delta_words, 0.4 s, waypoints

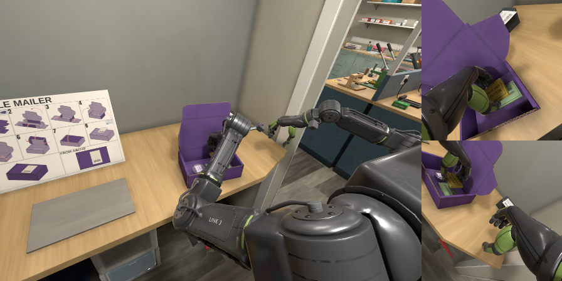R 332 453 690, -11 99 9, -79 -14 60, 51, tips 15 14 124, 21 80 125, 4 79 125, -12 80 121, -28 82 109. L 93 504 630, -1 100 0, 34 0 -94, 45, tips 14 -17 124, 21 -76 125, 4 -76 126, -12 -75 122, -27 -72 109. Base. Camera 1454, 6 58 82, 100 -10 0

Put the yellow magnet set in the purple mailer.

R near 1 close 1t500500500i500500500m500500500r500500500l500499500 L right 2 down 59 away 4 tipaway 0 close 15t500478495i499512498m501508498r500502499l500500500 B500500500
